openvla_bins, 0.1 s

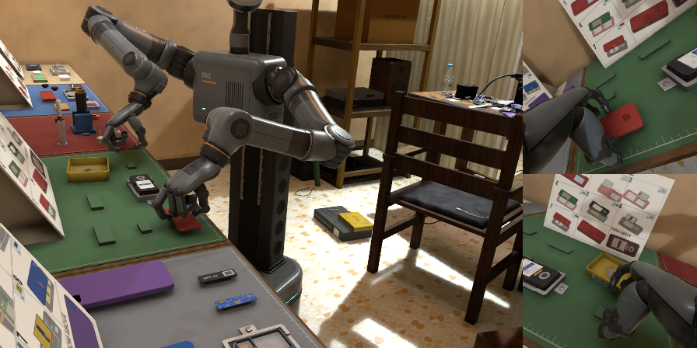R -364 -60 1284, 15 99 7, -89 16 -43, 23, tips 17 20 107, 26 73 109, 6 44 75, -13 40 66. L -163 94 994, -6 94 33, 80 -16 59, 25, tips 17 -18 108, 27 -75 109, 6 -44 67, -13 -41 59. Base. Camera 450, 6 -94 -34

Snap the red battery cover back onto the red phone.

128 128 128 128 128 128 61 128 128 128 128 128 128 128 128 128 128 128 128 127 120 127 128 128 128 28 128 128 128 128 128 128 128 128 128 128 128 127 128 128 128
